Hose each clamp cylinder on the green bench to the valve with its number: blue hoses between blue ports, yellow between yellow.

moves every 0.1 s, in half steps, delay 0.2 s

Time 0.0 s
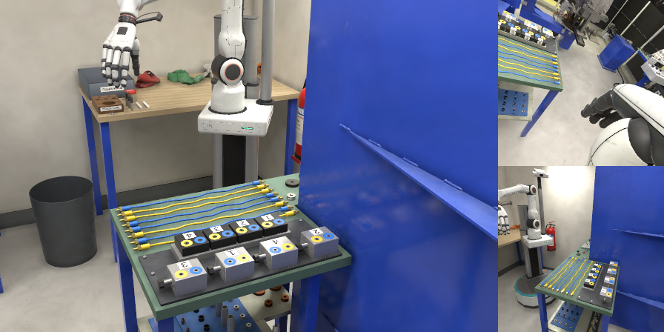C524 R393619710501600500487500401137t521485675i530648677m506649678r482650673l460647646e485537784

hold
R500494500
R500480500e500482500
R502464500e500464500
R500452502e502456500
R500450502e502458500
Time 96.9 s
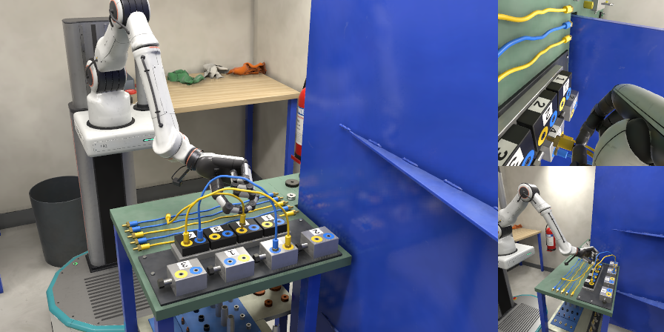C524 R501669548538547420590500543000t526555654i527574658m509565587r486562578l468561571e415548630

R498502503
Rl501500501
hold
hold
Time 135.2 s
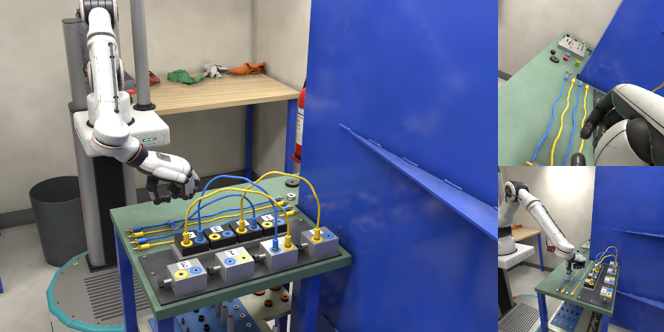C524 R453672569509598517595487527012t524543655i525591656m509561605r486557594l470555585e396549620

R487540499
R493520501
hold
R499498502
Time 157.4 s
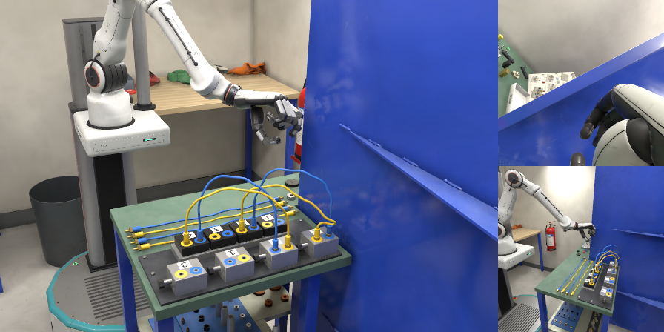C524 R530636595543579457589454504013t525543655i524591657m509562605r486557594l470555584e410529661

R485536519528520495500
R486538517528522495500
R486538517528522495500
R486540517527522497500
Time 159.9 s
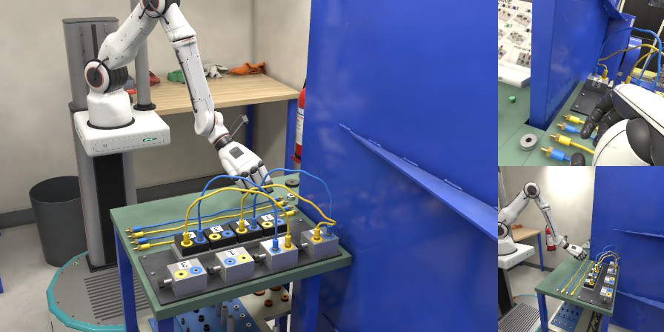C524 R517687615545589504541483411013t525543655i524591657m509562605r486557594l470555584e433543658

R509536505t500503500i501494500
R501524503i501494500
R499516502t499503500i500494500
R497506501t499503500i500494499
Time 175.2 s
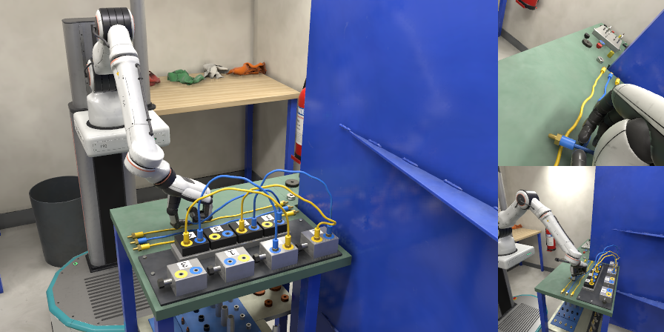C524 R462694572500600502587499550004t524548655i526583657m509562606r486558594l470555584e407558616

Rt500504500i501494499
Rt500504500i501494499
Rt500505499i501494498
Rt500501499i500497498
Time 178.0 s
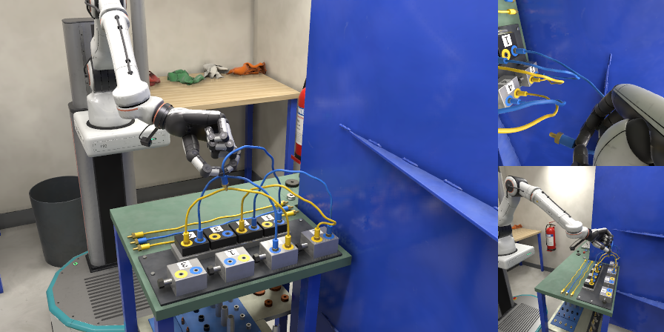C524 R491628516544555429588489546000t524555654i527573656m509564589r486561579l469559572e400543628

R506608494487512507500
R500610509492508507500
R495600513494506506500
R495588513497504505500
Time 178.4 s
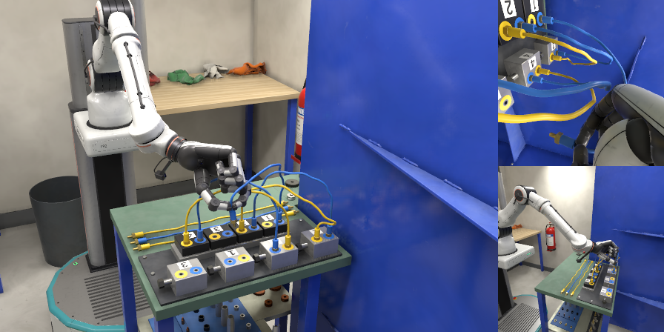C524 R495648508536548420592495538000t524555654i527573656m509564589r486561579l469559572e407553620

R496566511498504503500
R498544508499502502500
R497520505
Rt503523487i504478485
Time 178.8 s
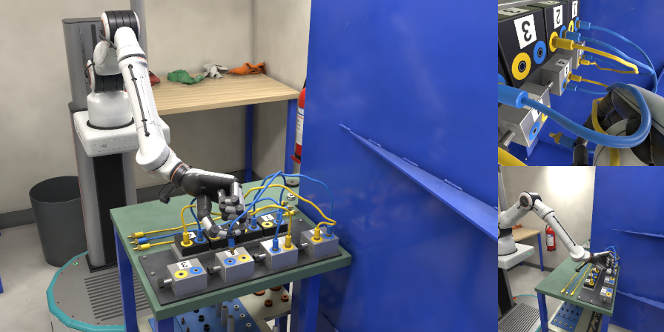C524 R494665510531547418594499535000t525555654i527573656m509564589r486561579l469559572e411560616

Rt503521489i504480487
Ri504480486
R497500501t504525486i505476483
R491504500
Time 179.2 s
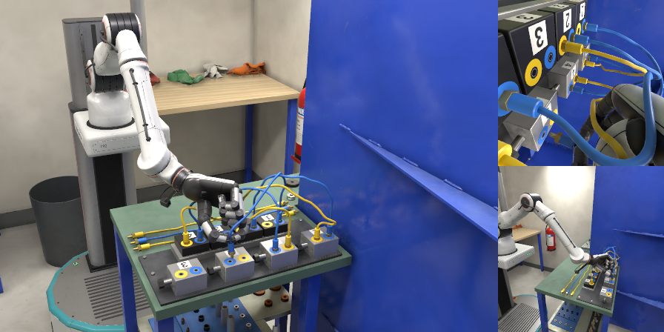C524 R494669511530548417594500534000t524555654i527573657m509564589r486561579l469559572e411561616

R487508499
R489506499
R496502500
hold
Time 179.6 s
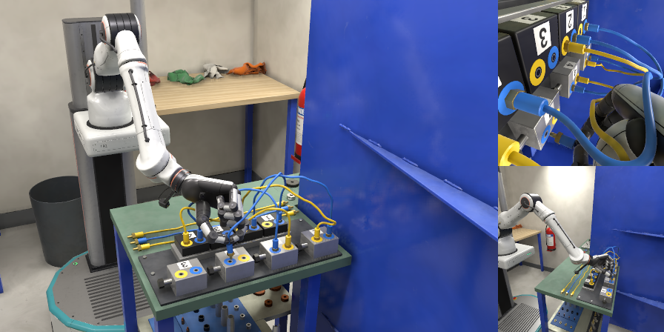C524 R493670510530548417594500534000t524555654i527573657m509564589r486561579l469559572e411561615

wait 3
R496500500
R497504501
R497510501
R500510500
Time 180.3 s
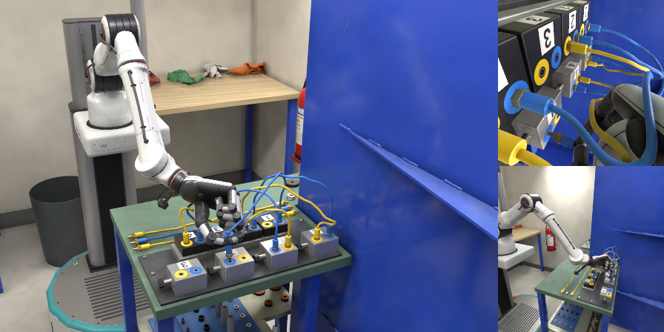C524 R492670510530548417594500535000t524556654i527573657m509564589r486561579l469559572e411562615

R500508500
hold
R499506502
R502510501
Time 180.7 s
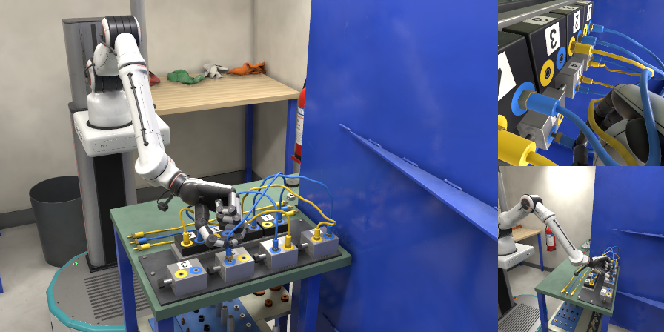C524 R492672510530548417594500535000t524556654i527573657m509564589r486561579l469559572e411563615

R506512501
R503512502
hold
hold
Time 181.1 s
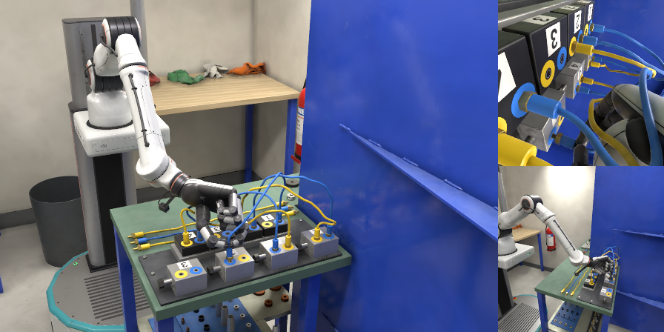C524 R493673510530547417594500535000t524556654i527573657m509564589r486561579l469559572e412563614

hold
R499512502
R499518502
R496522503
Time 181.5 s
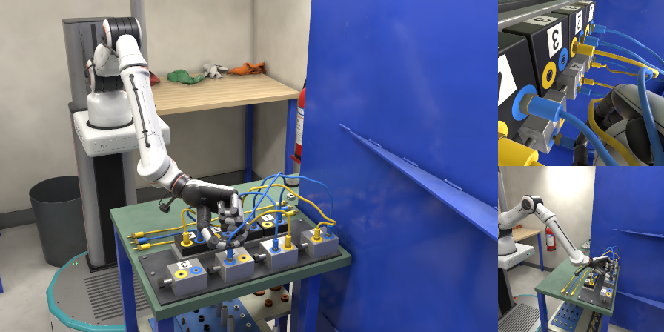C524 R493673510530548417594501535000t524556654i527573657m509564589r486561579l469559572e412564614

R496526503
R496528503
R495528504
hold
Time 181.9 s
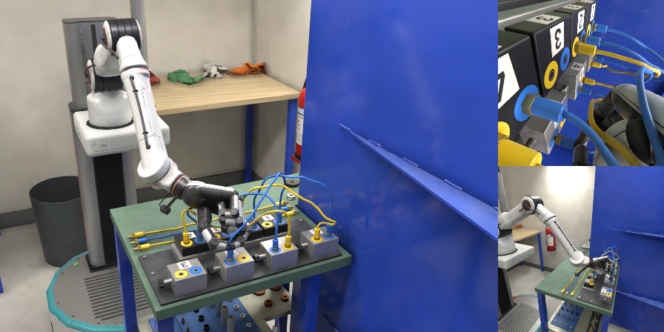C524 R494674510531547417594500535000t524556654i527573657m509564589r486561579l469559572e412565614

hold
R496514503
R496506503
R496498503
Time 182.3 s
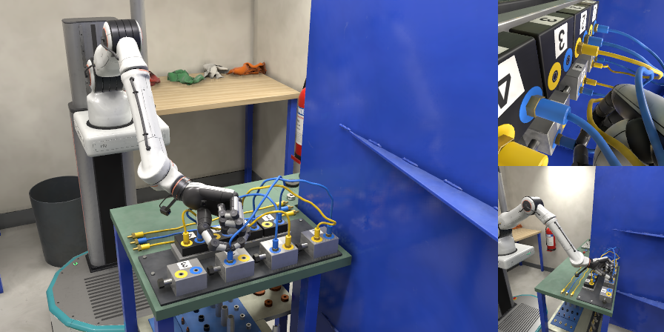C524 R494675510530547417594500535000t524556654i527573656m509564589r486561579l469559572e412565614

R496494503
R497492501
hold
Rt504525485
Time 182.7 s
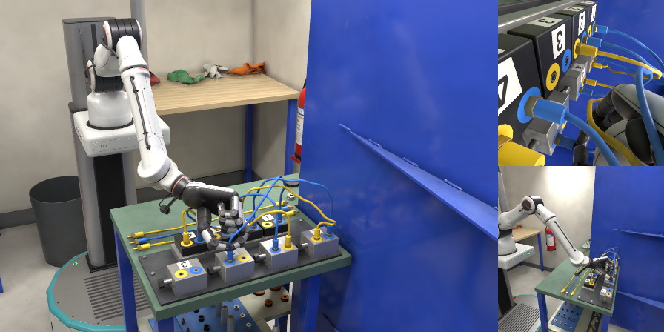C524 R494674511530548418594501535000t524556654i527573657m509564589r486561579l469559572e412564614

hold
R497496501
R497498501t502516490i503485489m500500503r500499502l501499502
R499500502t501500497i500503496m500499506r500499506l501497508
Rt500489500i498516499m500498513r500495510l501498508
Rt500487501i497517500m500500508r500497511l501498509
R495498504t499487502i497515502m500500504r500498509
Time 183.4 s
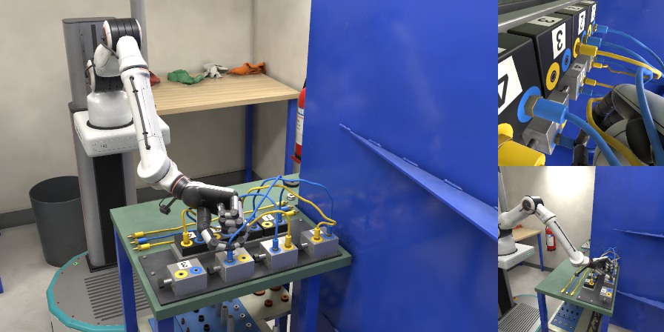C524 R494674510530548417594500535000t525555654i527574656m509564592r486560582l469558575e412564614

R495500509t500491501i498510501m499500503r500501507l501499504
R490496522t500494500m499500503r500501505l500500502
R481490533t500497500m500499505l500500501
R457478527t500504500r499500500
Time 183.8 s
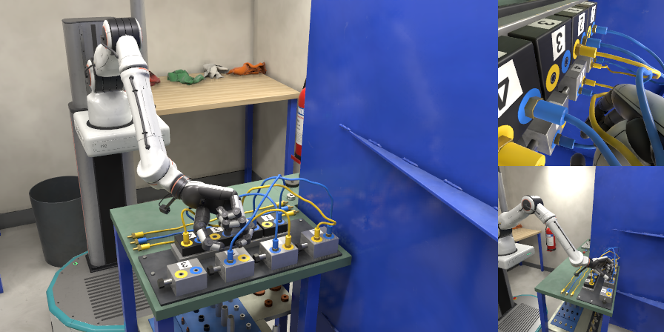C524 R493674511530548417594500535016t524541655i524594657m509563601r486557594l470556584e412564614

R435464509t501513498i501493498m500499500r500500496l500500498
R421444494t502521494i503485494m500500496l501500496
R420430487t502525490i504478490m500500495r500500496
R432412487t502520491i503482491m500500495r500500496l501501496
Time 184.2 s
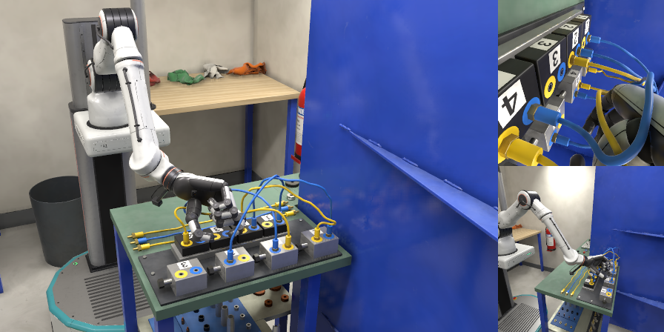C524 R485670516530547417594500534014t525543654i524595656m509561605r486557596l470556584e408557617

R448400494t501509496i501492497m500500495r500500496l501501496
R466390504t499482506i498511506m500500503r500500502l500500503
R476394518502502501500t498481506i498510506m500500507r500500503l500499506
R472420546508508498500
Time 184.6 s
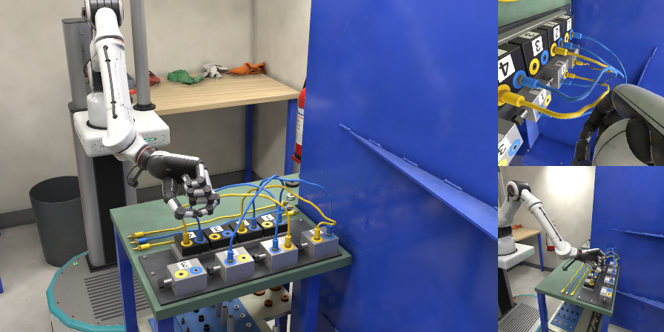C524 R472655514531547417594500535000t526561649i527580650m509561599r486557591l470556580e398545624

R463448573516514493500r500500501
R462464584521520487500
R466470580523522483500
R472474578523522483500
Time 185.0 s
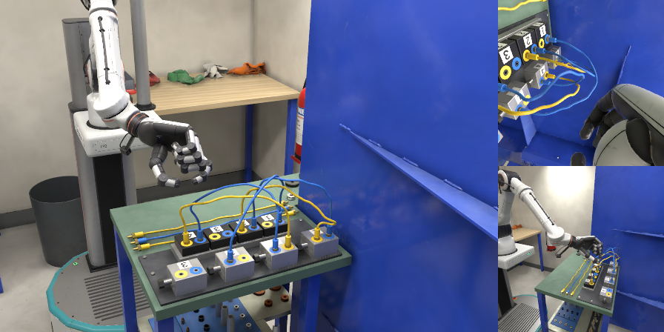C524 R465635523528550418595495530012t524543655i525590657m509561605r486557593l470556585e392533639

R477478581523522483500
R490484584526520482500
R501492583526518482500
R517500581527518481500
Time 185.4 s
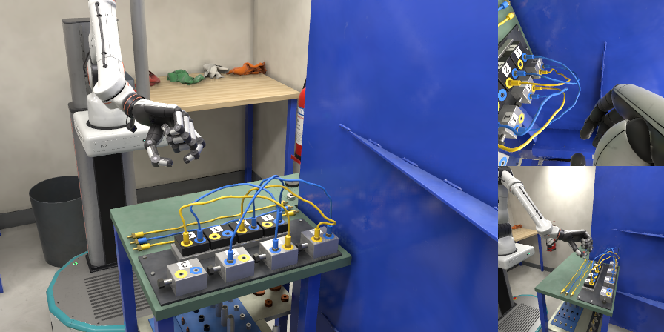C524 R459630538523559423597481515012t524542655i525590657m509561605r486557594l470556585e387525655

R530508577529516482500
R541516569529514482500
R548520562529512482500
R552526555530512483500
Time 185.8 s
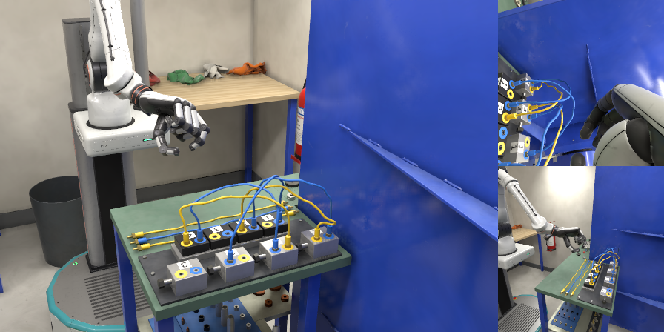C524 R462630558522572434593465493012t524542655i525590657m509561605r486557594l470556585e385521667

R554528551530512483500
R556530548528510483500
R555532545528510483500
R558534544530512483500
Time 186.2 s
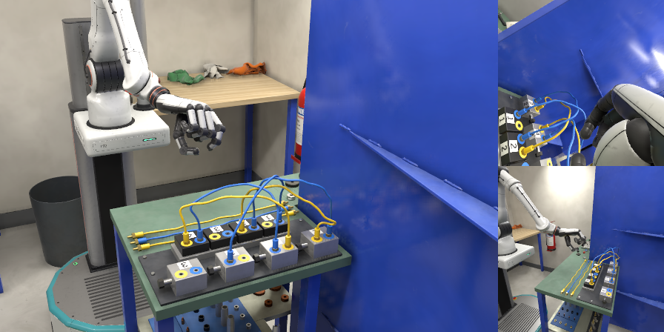C524 R473637571526582449587457475012t524542655i525590657m509561605r486557594l470556585e388522668

R557536541530514483500
R558540540529514484500
R558542540528514486500
R556544539528514486500
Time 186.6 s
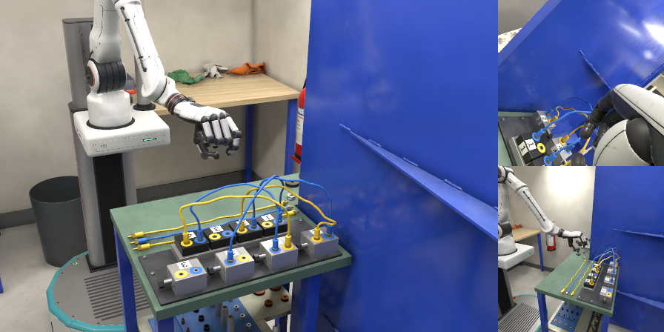C524 R486645581532588465578454457012t524542655i525590657m509561605r486557594l470556585e394523664

R554544539528516486500
R552548538528518486500
R553550537528518486500
R548556536527518488500
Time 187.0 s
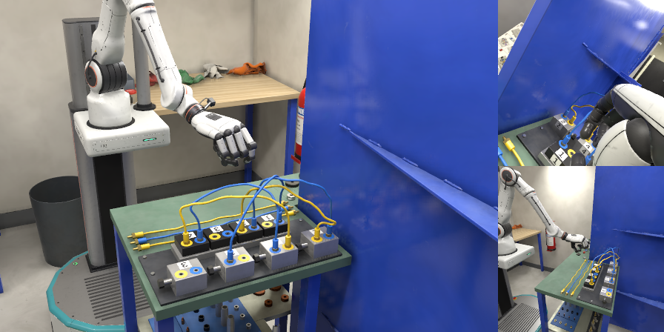C524 R499655591537591481567459438012t524542655i525590657m509561605r486557594l470556585e404527660

R547558535526520490500
R545564534527522492500
R541570533527520492500
R533570528521516496500
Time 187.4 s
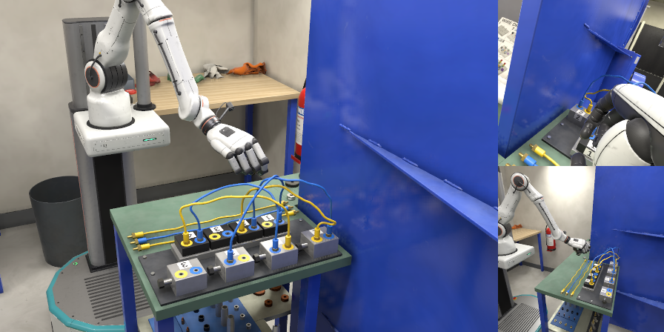C524 R510665598543590493556467424012t524542655i525590657m509561605r486557594l470556585e417533656

R524564523514512499500
R515550518506506501500
R508536511
R502516505500500500500
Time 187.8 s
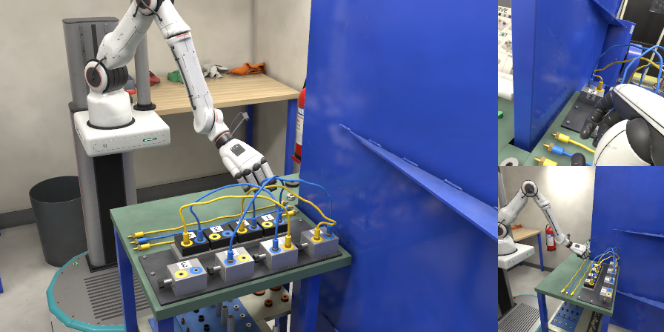C524 R519682605546589503542482411012t524542655i525590657m509561605r486557594l470556585e430542654

hold
hold
R506520506500498500500t500506500i500497500
R516544509t500508500i500495500
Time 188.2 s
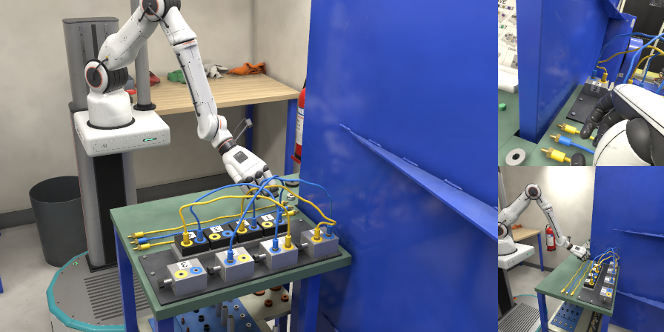C524 R521687607545589504542483411012t524542655i525590657m509561605r486557594l470556585e433546653

R514550508
R506536506i501495500
R501524503i501495500
R499514502t501501500i501495500
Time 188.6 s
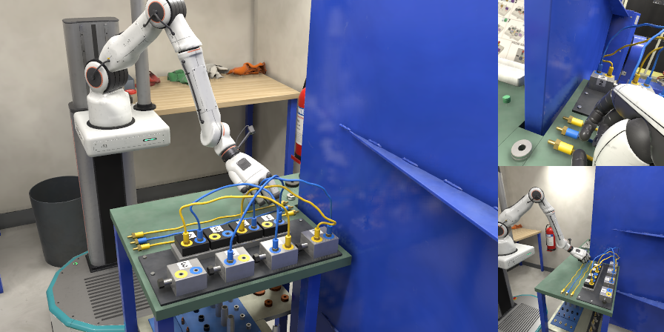C524 R523694608545589505543483411005t524548655i525587657m509561605r486557594l470556585e438551652

R497506501t500502500i500495500
R497506501t500502501i500495500
Rt499503501i500495500
Rt499503501i501494500
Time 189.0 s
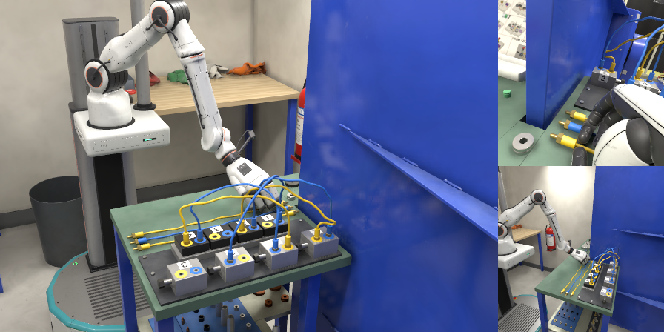C524 R524698608545589505543483411000t525552654i526581657m509561605r486557594l470556585e440554651

Rt499498500i501494499
Ri501494498
Rt499499500i500498499
Rt500509497i502491495m500500498r500501498l500500498
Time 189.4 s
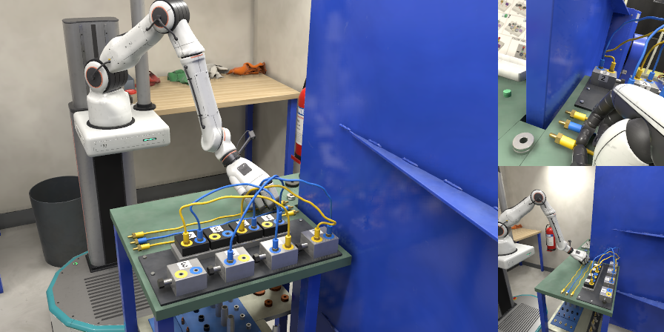C524 R524698608545589505542483411000t525555654i526576658m509561605r486557594l470556585e441554651

R495498504498496499500t502519492i504483489m500500496r500500496l501500496
R489470515493484496500t503525487i505477483m500500495r500500496
R484438525491472492500t503525486i505476483m500500495r500500496l501501496
R471424534489466491500t503522488i505478485m500500495r500500496l501501496
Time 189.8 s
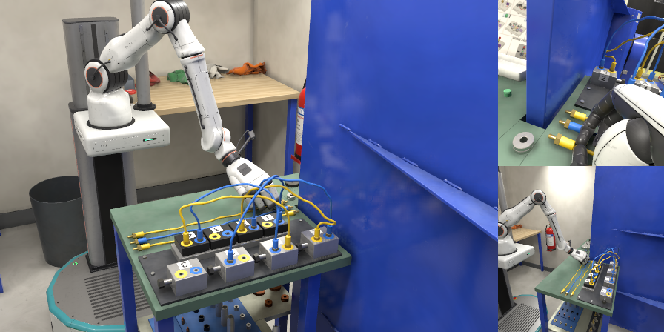C524 R524698608545589505543483411000t526554654i527574657m509561604r486557592l470556584e440554651

R461432540488464493500t503524486i506476483m500500496r500500496
R453442547490462494500m500500496r500501496l500501497
R449448549492462493500t503525486m500500496r499501496l500501497
R446450547492462493500m500500496r499501496l500501497
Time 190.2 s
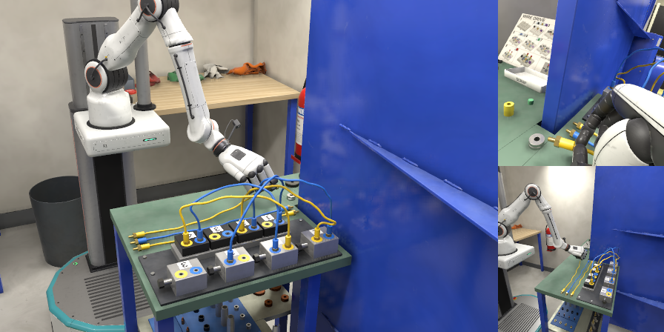C524 R518685615548588507561473426000t525555654i526574657m509562597r486557586l470557578e431544652

R444448546492462493500m500501496r499501497l500501497
R446444543492462493500i506475482r500502497l500501497
R445440540492462491500m500502498l500501498
R449436538492462491500m500501498r500502499
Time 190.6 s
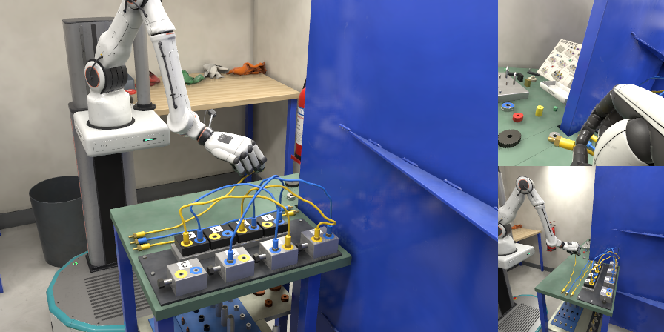C524 R508674626549586513577465447000t525556654i526575658m510562592r486558582l469558574e419536653

R452432533490462490500r499502499
R457428527488464489500
R458424525487464490500
R462420522484466488500
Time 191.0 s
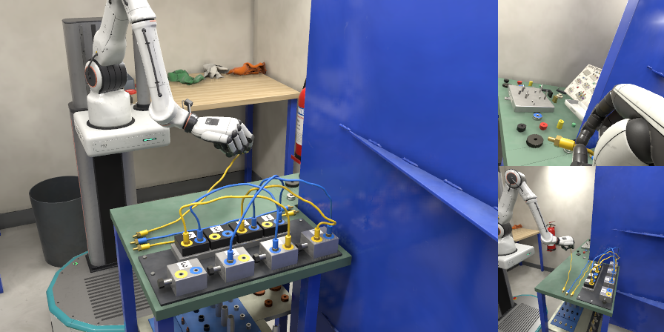C524 R498660634550584519585455472000t525556655i526575658m510564589r486560580l469559572e406529656

R464416519481468489500
R467412514479470488500
R469406510476474489500
R472402505473478487500
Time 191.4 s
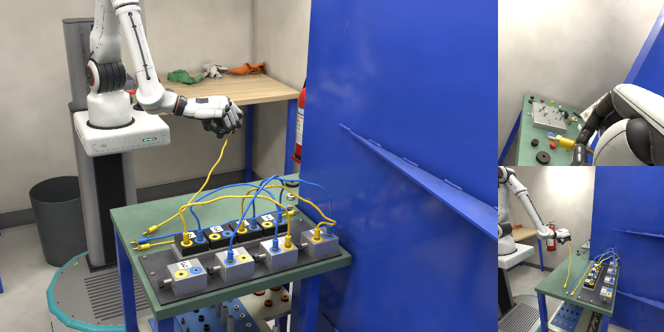C524 R491646639553583520585447496000t526556655i526575658m510564589r485561580l469559572e393523665

R477402496469484485500
R487408479468492484500
R499420461468498484500
R517454434468504487500
